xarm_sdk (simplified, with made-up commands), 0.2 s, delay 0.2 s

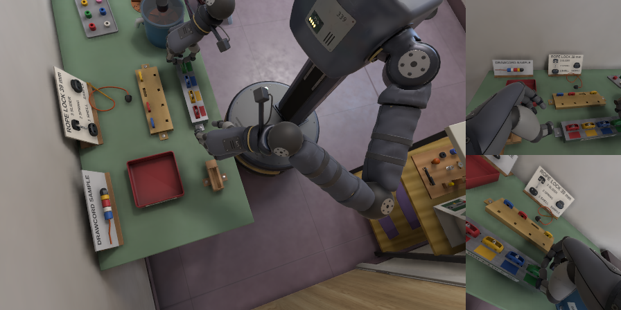R 458 -181 51, 0 0 -100, 96 -28 0, 0, tips 18 37 106, 19 53 108, 6 43 74, -10 40 66, -21 39 60. L 526 62 133, -7 -64 -77, -99 11 0, 16, tips 15 -26 124, 15 -69 126, 6 -44 74, -10 -40 66, -21 -39 59. Base. Camera 708 272 812, -28 -16 -95, -82 55 15
right.set_servo_cartesian([457.7, -181.1, 50.9, 179.8, -0.1, 73.7])
right.set_gripper_position(0)
right.move_thumb(17.8, 37.1, 106.2)
right.move_index(18.9, 53.1, 107.9)
right.move_middle(6.1, 43.3, 74.2)
right.move_ring(-9.8, 40.5, 66.3)
right.move_little(-21.0, 39.3, 60.0)
left.set_servo_cartesian([525.8, 62.4, 132.8, 179.6, -40.0, -96.0])
left.set_gripper_position(139)
left.move_thumb(15.3, -25.5, 124.1)
left.move_index(15.4, -68.7, 125.6)
left.move_middle(6.5, -43.7, 73.8)
left.move_ring(-10.1, -39.7, 65.7)
left.move_little(-21.2, -39.2, 59.4)
base.move(0.0, 0.0, 0.0)

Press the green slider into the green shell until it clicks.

right.set_servo_cartesian([457.3, -180.6, 35.9, 179.8, -0.1, 73.7])
right.move_thumb(17.8, 41.3, 106.3)
right.move_index(19.1, 50.7, 107.7)
right.move_middle(6.6, 43.4, 74.7)
right.move_ring(-9.9, 40.4, 66.5)
right.move_little(-20.7, 39.3, 60.0)
left.set_servo_cartesian([525.8, 62.3, 132.8, 179.6, -40.0, -96.0])
left.set_gripper_position(138)
left.move_thumb(15.4, -25.6, 124.1)
left.move_index(15.3, -68.5, 125.5)
left.move_middle(6.4, -44.0, 73.2)
left.move_ring(-10.1, -39.8, 65.7)
left.move_little(-20.9, -39.1, 59.5)
